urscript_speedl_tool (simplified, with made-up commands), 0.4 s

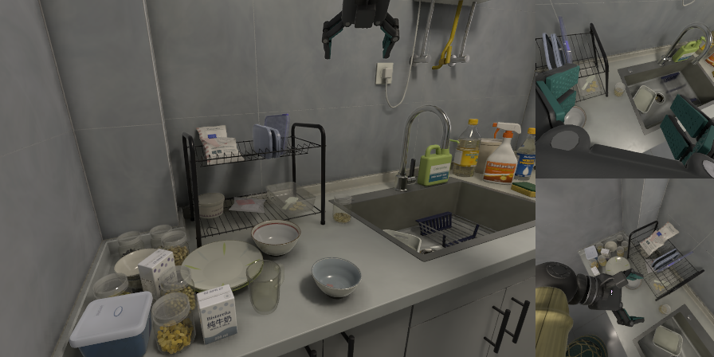R 204 -81 663, 13 66 74, 98 5 -21, 112. Camera 469, -1 31 95, 100 4 0

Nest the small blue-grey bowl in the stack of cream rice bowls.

speedl(in_tool([-0.016, 0.002, 0.014, 0.00, 0.00, 0.00]), a=5)
rq_move(0)
